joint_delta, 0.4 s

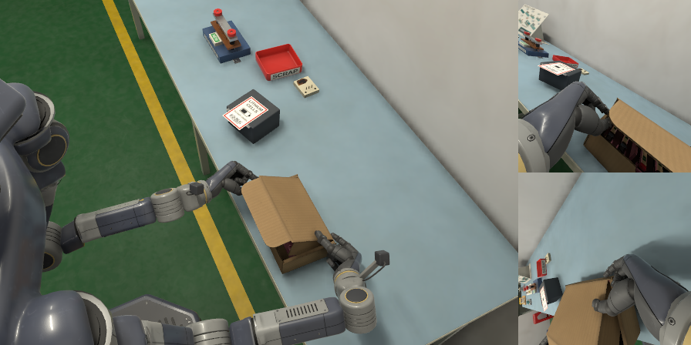R joints 3 37 12 58 48 -85 42, 599 -85 75, -14 97 -18, 71 -3 -70, 33, tips 16 14 124, 15 80 126, 7 44 74, -10 40 66, -22 39 60. L joints 34 -20 -44 107 -60 -20 112, 507 110 92, 79 -45 -42, -57 -79 -22, 2, tips 15 -32 125, 17 -53 126, 7 -45 63, -10 -43 56, -22 -42 51. Torso joints 587. Base. Camera 254 -449 1032, 24 52 -82, 91 -42 -1

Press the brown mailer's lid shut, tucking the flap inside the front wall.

R500499500501500501499501t497500500i499500500m500500500r500499500l500500500 L221538781561925473111543t500523500i498461496m500501509r500502508l501503507 B500500500
